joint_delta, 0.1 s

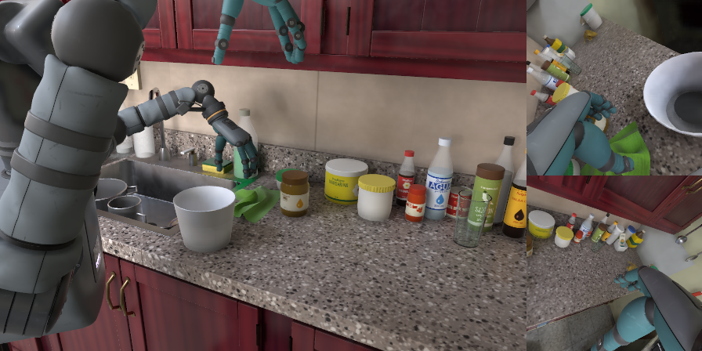R joints 156 1 -99 47 -62 103 -133, 382 19 1396, 0 0 -100, 100 0 0, 96, tips 15 -12 123, 21 106 124, 4 106 125, -13 107 122, -28 104 102. L joints 92 81 -74 78 115 -84 -49, 423 394 1072, 0 -1 -100, -66 75 0, 76, tips 15 -1 125, 20 -92 126, 4 -91 125, -13 -95 122, -27 -89 109. Torso joints 742. Camera 207 -602 1448, 27 89 -36, 96 -29 0

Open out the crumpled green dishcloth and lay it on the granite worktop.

R499497501491499504495500 L485447474369499517423489t500492499i501509499m500505500r500510500l499503500 T498
